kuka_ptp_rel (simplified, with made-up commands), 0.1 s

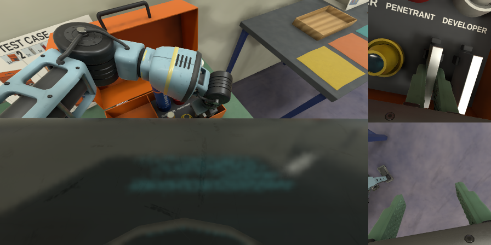R joints 104 143 -78 109 95 -98 -16, 27 -670 225, 1 -1 -100, -29 -96 1, 71. L joints 103 -4 -106 94 -105 82 -51, 389 -73 47, 19 11 -98, 48 -88 0, 12. Torso joints 476. Base. Head 0 66. Camera 124 0 523, 41 0 -91, 0 -100 0

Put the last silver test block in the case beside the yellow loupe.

L: PTP_REL {A1 0.10, A2 -0.01, A3 0.00, A4 0.15, A5 -0.07, A6 0.07, A7 0.18}
L: GRIP(7.7)
